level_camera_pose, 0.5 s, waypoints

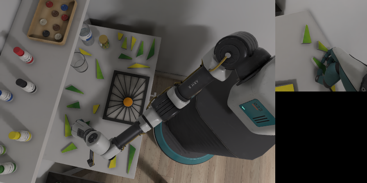R -263 1032 79, 2 94 35, -98 -4 18, 10, tips 17 29 107, 18 64 108, 6 45 63, -10 42 56, -22 42 51. Base. Camera 1038, -1 97 25, 100 1 0
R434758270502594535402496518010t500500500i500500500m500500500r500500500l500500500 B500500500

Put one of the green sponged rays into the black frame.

R444751282491593536401495488000t500506498i501493497l501499501
